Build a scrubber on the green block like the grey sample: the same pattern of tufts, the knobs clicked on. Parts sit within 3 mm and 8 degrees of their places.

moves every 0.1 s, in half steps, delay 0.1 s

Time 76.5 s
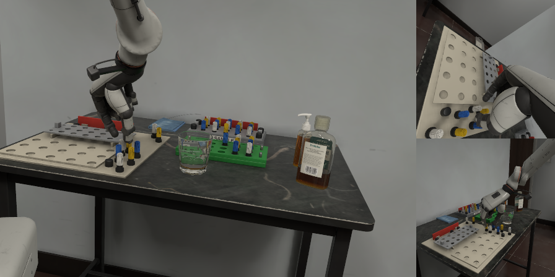C515 R451565477521595522426501567016t522540677i522594678m509562605r486557594l470555584e444438366

R501516496t500504500i500496500
R500510498t500504500i500496500
Rt500504500i500495500
Rt500504500i500495500
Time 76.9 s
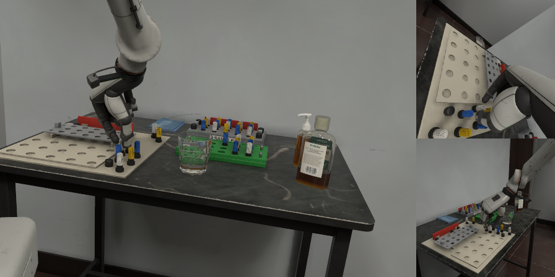C515 R451568477521595522426501567008t522546677i522589678m509562605r486557594l470555584e445439368

R500498498t500504500i500495500
Rt499504500i500495500
Rt499505500i500495500
Rt500505500i501495500
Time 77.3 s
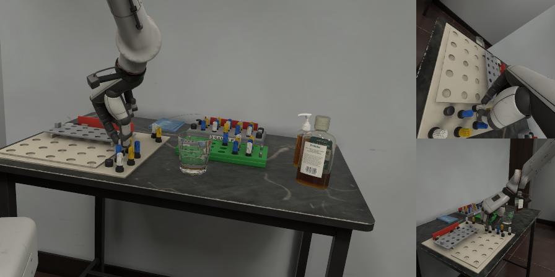C515 R452568477521595522426501567001t521550677i522584678m509562605r486557594l470555584e445439368

R500494498t500502499i500498499
R500480498t501503498i501497498m500500497r500500497l500500498
R500462500m500500496r500500496l500501497
R510436503498502500500i500497499m500500495r500500496l500500496
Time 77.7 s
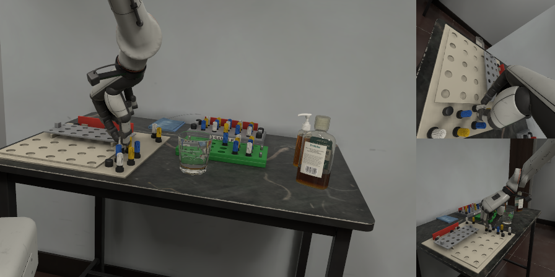C515 R452565477521595522426501567000t521551676i523583678m509562604r486557592l470556583e444438367

R523422507494504501500m500500496r500501496l501501497
R556430518494506501500
R585452528492508501500
R603478532492508503500
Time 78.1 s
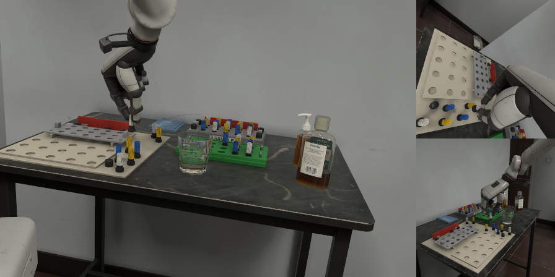C515 R460551480521596518428503570000t522551676i522583678m509562599r486558588l470557580e444436363

R606494535494508503500
R610500535494508501500
R606498535494508499500
R607496533494508499500
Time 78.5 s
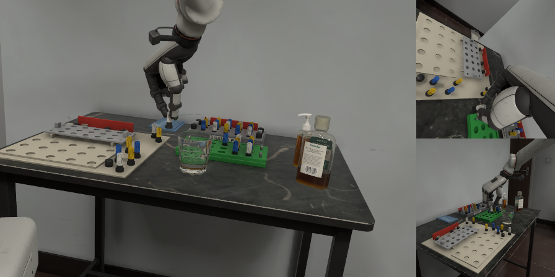C515 R483550487520597511433506574000t522551676i522582678m509562599r486558588l470557580e454443372

R609498533494506499500
R607506533494506499500
R601516532496508499500
R577534525496506499500
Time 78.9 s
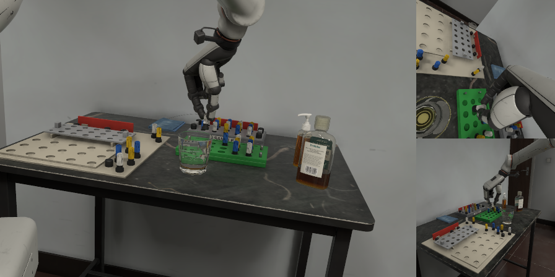C515 R509552495519598503437510577000t522551676i522582678m509562599r486558588l470557580e469462384

R550548517498504500500
R523546509500504498500
R508530503
R500510500
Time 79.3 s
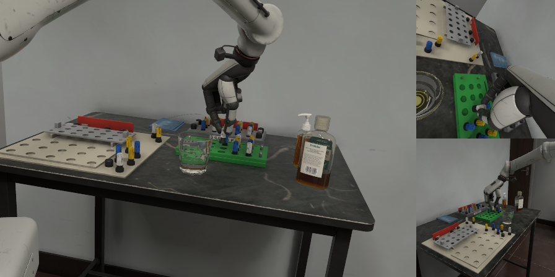C515 R516561497519598501439511579000t522551676i522582678m509562599r486558588l470557580e474471388

R498502498
hold
hold
hold
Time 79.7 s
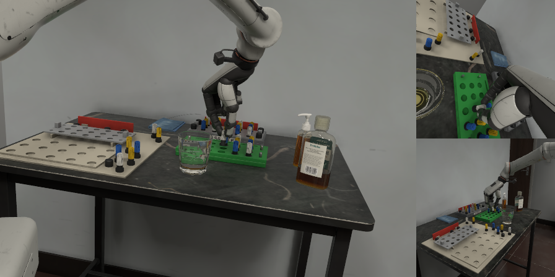C515 R516562497520598502439511579000t522551676i522582678m509562599r486558588l470557580e474471388

hold
R496496497
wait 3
R498498500
R499502504
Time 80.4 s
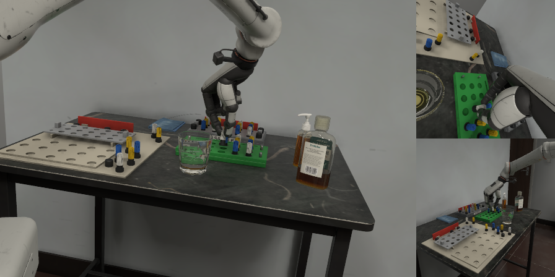C515 R516562497520598502439511579000t522551676i522582678m509562599r486558588l470557579e473471388

R501504506
R503506506
R501504506
R501504504
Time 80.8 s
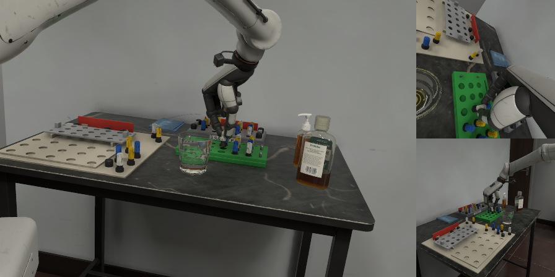C515 R517563499520598502439511579000t522551676i522582678m509562599r486558588l470557580e474474390

R500502502
R500504502
R500506502
R498504498506498499500
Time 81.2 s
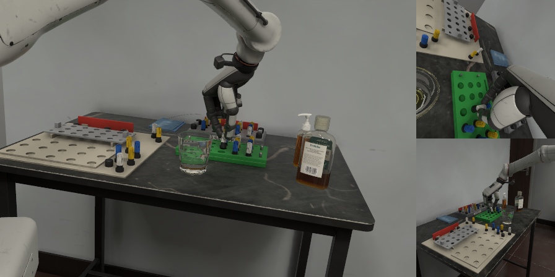C515 R517565500520598502439511579000t522551676i522582678m509562599r486558588l470557580e475475390

R497502492515500496500
R496500485521500495500
R497502481523500495500
R500502486519500497500
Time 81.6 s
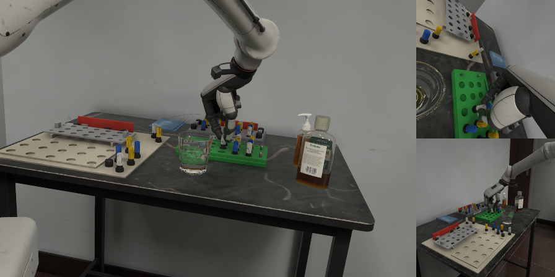C515 R516566499523596515439502579000t522551676i522582678m509562599r486558588l470557580e473466385

R499500492
R498500498502500500500
R498498498
Rt500502500m500500499
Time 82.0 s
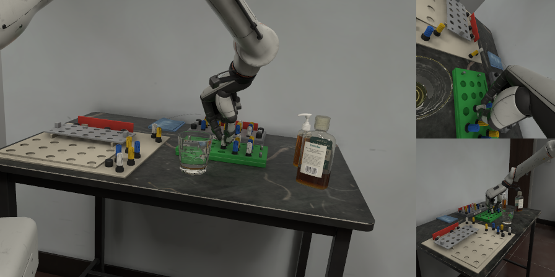C515 R517566498523596518439499579000t522551676i522582678m509562599r486558588l470557579e473464384

Rt500501500i500499500
R498498498t500500499i500501500m500500501
Rt500499500m500500501
R498496498t500498500i500502500
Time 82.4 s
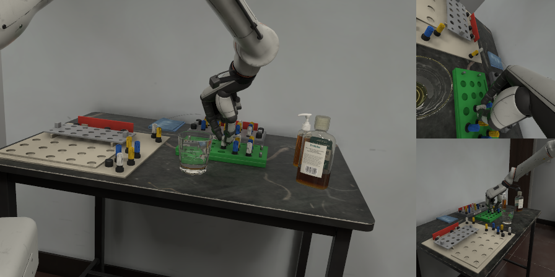C515 R517566498523596518439500579001t521550676i522583678m509562599r486558588l470557579e473464384

R498494498t500498500i499503500
R498492498t500497500i499504500m500500499
R494484497t500491500i499509500m500499502r500499502l500499502
R486474496t500489500i499511500m500500503r500500503
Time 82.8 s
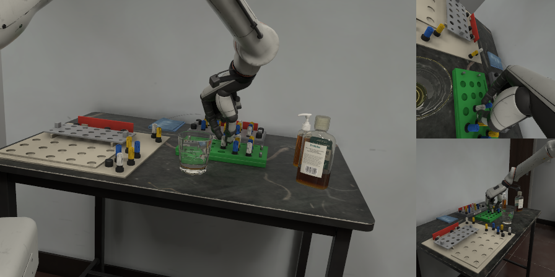C515 R516566498523596518439500579006t521547676i522586678m509563600r486558588l470557580e473464384

R467472493500496500500m500499504r500500503l500499503
R443480490500490500500m500500503r500500503l500500503
R422490497500484500500
R410496512500480500500m500500501r500499502
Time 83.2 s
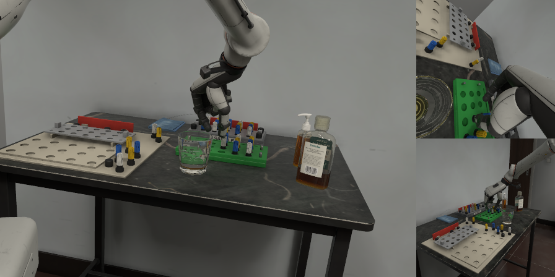C515 R505561497522595520434499575021t521537676i521596678m509562604r486558592l469556584e467458381

R406498525498478500500l501500501
R410498536498478500500
R414498541500476500500m499500501
R416500541500476500500
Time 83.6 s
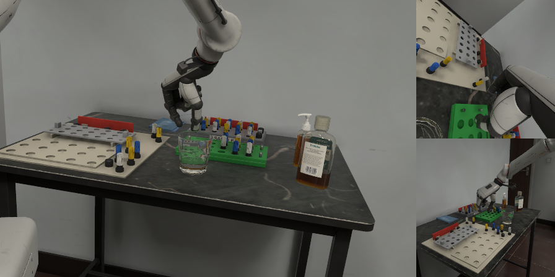C515 R488561504520595522423501564021t521537676i521596678m509562605r486557593l470556584e463458385

R426498536502480500500
R435500531502484502500
R455504520502490502500
R474508513
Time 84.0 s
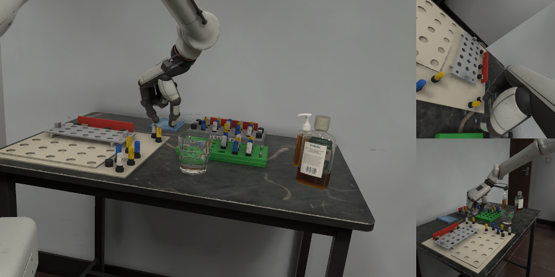C515 R472562512516595525415501553021t521537676i521596678m509562606r486557594l470556584e458464391

R487506504
R496502499500500500500
hold
Ri501500500
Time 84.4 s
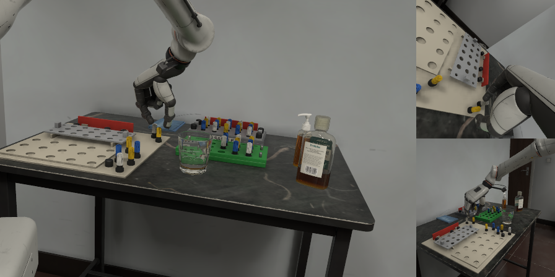C515 R470563513516595525415501552021t521537676i522596678m509562606r486557594l470556584e457465392

hold
hold
R500498498
R502498498i499500500
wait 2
R498500498t500499500
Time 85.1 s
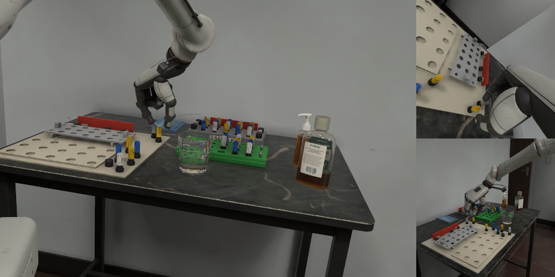C515 R471563513516595525415501552021t521537676i522596678m508562606r486557594l470556584e458465392

R498506498t500504500i500496500
R498512500
R500516500i500496500
R500516498t500503501i500495500
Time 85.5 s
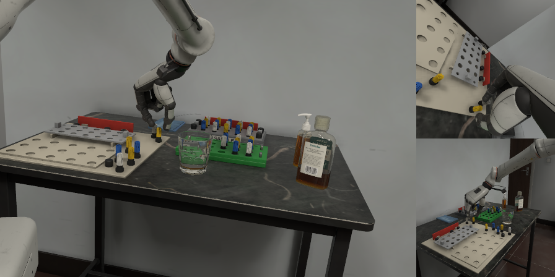C515 R470565513516595525415501552016t521540676i522593678m508562605r486557594l470556584e458466393

R498514498
R498510498t500504500i500495500
Rt500506500i500495500
Ri501495500
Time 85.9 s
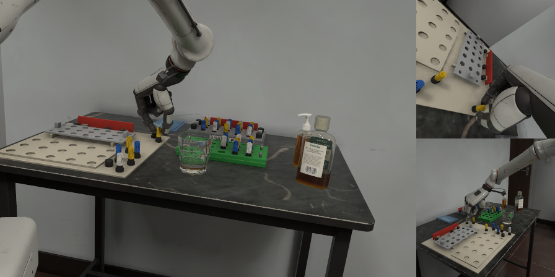C515 R470569513516595525415501552009t521545677i523587678m508562606r486557594l470556584e458467394

Rt500505500i501495500
Rt500505500i501495500
Rt500505500i500495500
Rt500502500i499497500
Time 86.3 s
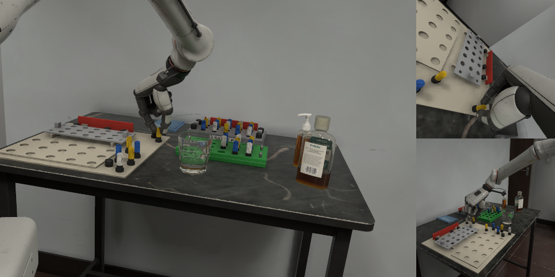C515 R470569513516595525415501552001t521550677i524582679m508562606r486557594l470556584e458467394

R498496498t500503499i499497499m500500498r500501499l500500499
R500482498m501500496r500501497l500500497
R505466497500502500500t501506498i501494498m501500495r500500496l500500496
R522452487498508500500m500500496r500500496
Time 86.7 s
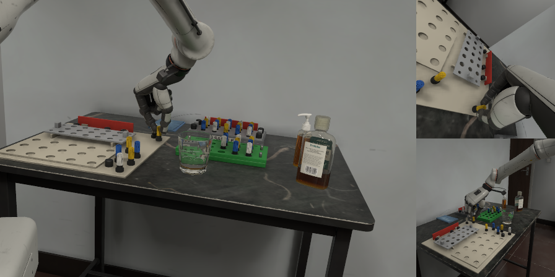C515 R471566513516595525415501552001t521550677i522581679m509562603r486558592l470556582e458467393

R542452475494514501500
R567466465490518501500t500505499m500500498r499501498l500501499
R583486455488522500500
R592498450488522500500
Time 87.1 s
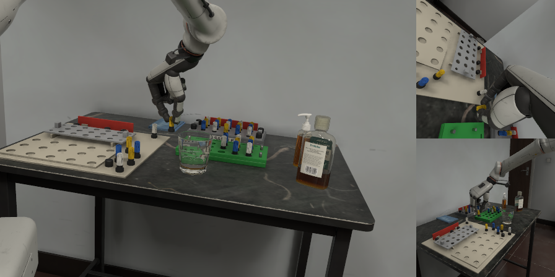C515 R482559507518597518421503561000t521550677i523581678m509562599r486558588l469556580e460462389

R594498450490522501500
R591498452490522501500
R589498452490522501500
R576500458490518501500
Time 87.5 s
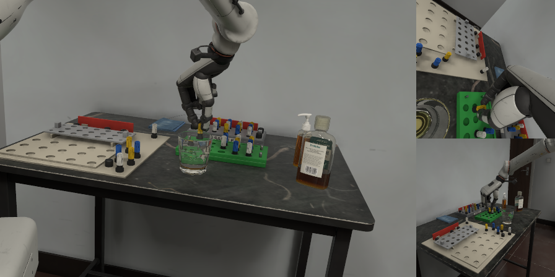C515 R502559496519598508433507573000t521550677i523581678m509562599r486558588l469557580e466461385

R563504464492512499500
R539510477496506497500
R520514487498502498500
hold
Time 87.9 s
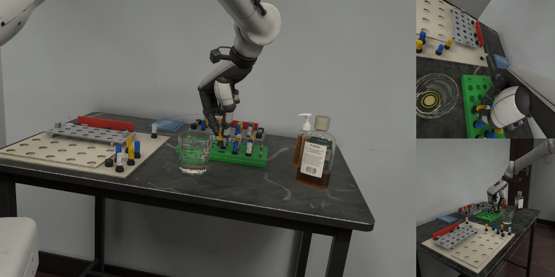C515 R514561490519598502439510578000t521550677i523581678m509562599r486558588l469557580e471462383

hold
R496496497
R498498498
hold
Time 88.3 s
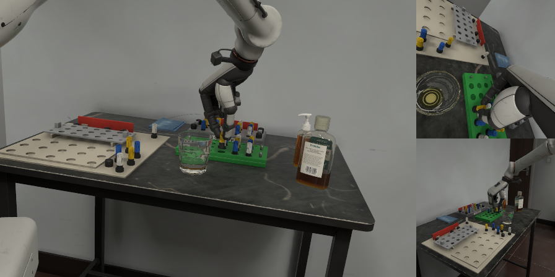C515 R515562489520598502439511578000t521550677i523581678m509562599r486558588l469557580e472463383

hold
R498498500
R500502502
R499504504
R499506506
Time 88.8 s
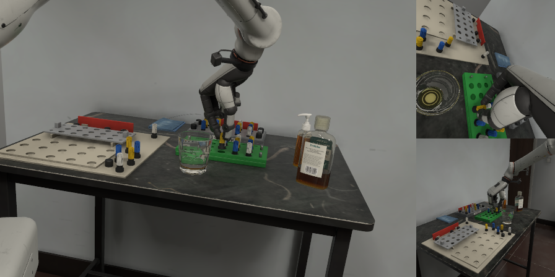C515 R515562490520598502439511578000t521550677i523581678m509562599r486558588l469557580e472463384

R499504506
R499504504
R500504502
R500504502
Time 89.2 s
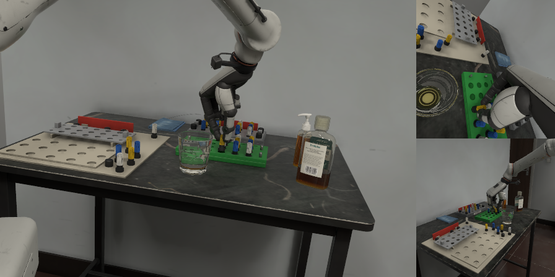C515 R515564491520598501439511578000t521550677i523581678m509562599r486558588l469557580e473465385

R500502500502500500500
R499502496508500499500
R497502490517500496500
R496502485521500495500
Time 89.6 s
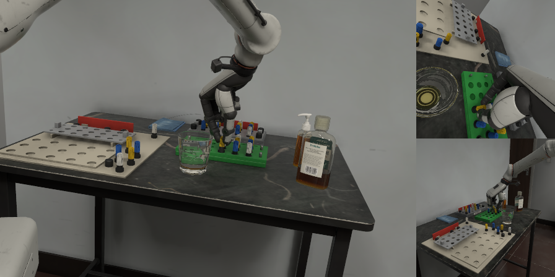C515 R515565492520598504438509578000t521550677i523581678m509562599r486558588l469557580e473465385

R496504483523502495500
R498502486517502496500
hold
R500498498
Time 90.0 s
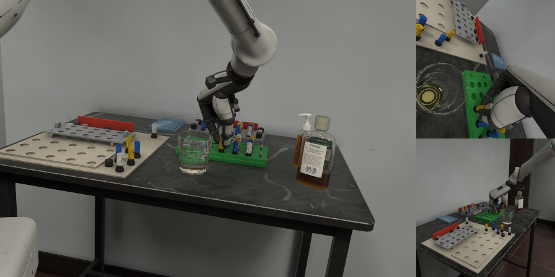C515 R515566490523595518439500579000t521550677i523581678m509562599r486558588l469557580e471457379

hold
Rt500505499i500496499m500500499l501500499
R498498498t500502500i500498500l501500500
Rt500499500i500501500m500500501l500500501
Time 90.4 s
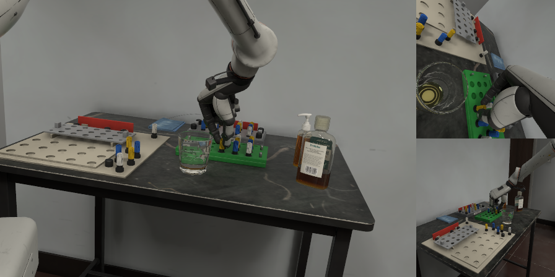C515 R515566490523596518439500579000t521550677i523581678m509562599r486558588l469557580e471458379

Rm500500501l500500501
Rt500498500i500502500
R498494498t500498500i500503500
R498492498t500496500i499505500
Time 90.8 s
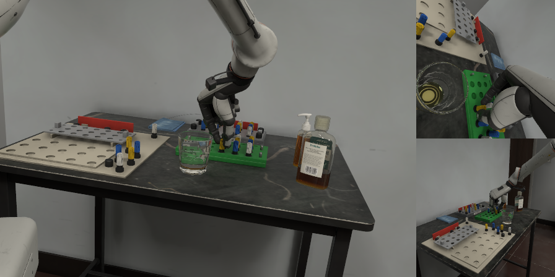C515 R515566490523596518439500579003t520548677i523583679m509562599r486558588l469557580e471458379

R494480497t501491499i499510499m500500502r500500503l501499502
R488466498t501490499i499512499m500500503l501499503
R465456503500510500500i499509500m500499504r500500503l501499503
R436460507500522500500m499500503r500500503
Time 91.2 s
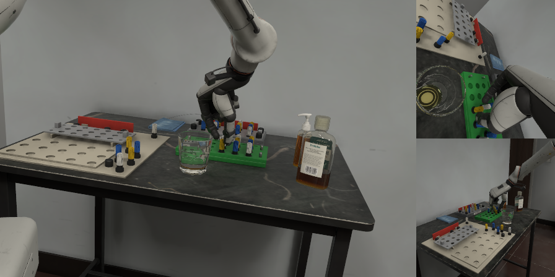C515 R513562490523596518440500580018t521539676i522594678m509562602r486558591l469556582e468454377

R412474510500530498500m499500502l501500502
R404488509498534498500m500500502r500499502
R406496507498532498500
R417498503500528498500m500500501
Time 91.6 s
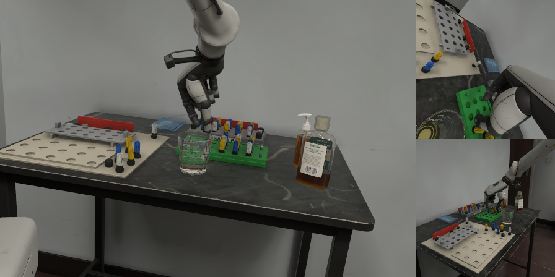C515 R495557492527596511460500592021t521537676i521596678m509562605r486557593l470556585e455445374

R428498498500524500500
R438496496500520500500
R450496493500518500500
R455498490500516500500
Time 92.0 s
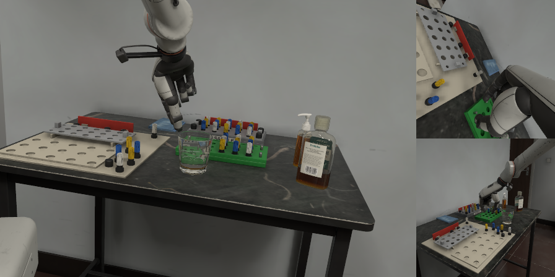C515 R481557492529595507476501597021t521537676i521596678m509562605r486557594l470556585e447441371

R457498490498514500500
R457498490498516500500
R457498488500516500500
R459498488500516500500
